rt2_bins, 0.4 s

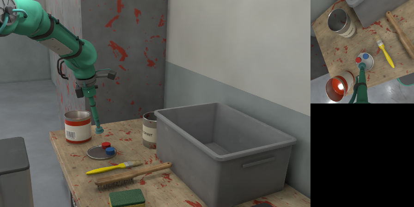R 452 -391 998, 17 -23 -96, -93 29 -24, 40. Camera -597 -91 1468, 85 -43 -31, -44 -90 3

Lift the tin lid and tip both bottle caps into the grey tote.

0 134 124 104 137 125 125 0
